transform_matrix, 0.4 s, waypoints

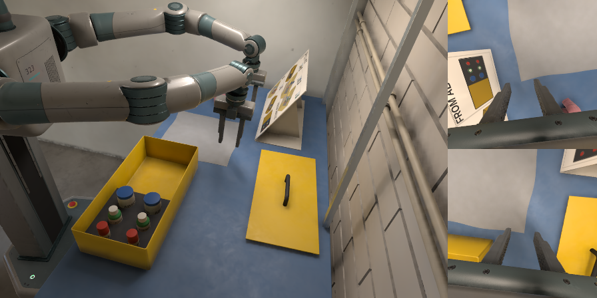R 711 32 101, -4 1 -100, 97 -22 -4, 52. L 767 282 100, -4 1 -100, -97 22 4, 52. Base. Camera 684 -831 765, 1 78 -63, 100 4 6
right matrix: 0.222 0.974 -0.041 0.711 0.975 -0.222 0.005 0.032 -0.004 -0.041 -0.999 0.101; gripper: 0.052
left matrix: -0.220 -0.975 -0.037 0.767 -0.975 0.220 0.009 0.282 0.000 0.038 -0.999 0.100; gripper: 0.052
base: 0.000 0.000 0.000

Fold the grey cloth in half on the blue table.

right matrix: 0.207 0.978 -0.040 0.704 0.978 -0.207 0.003 0.030 -0.005 -0.039 -0.999 0.011
left matrix: -0.207 -0.977 -0.040 0.756 -0.978 0.207 0.007 0.278 0.001 0.040 -0.999 0.012
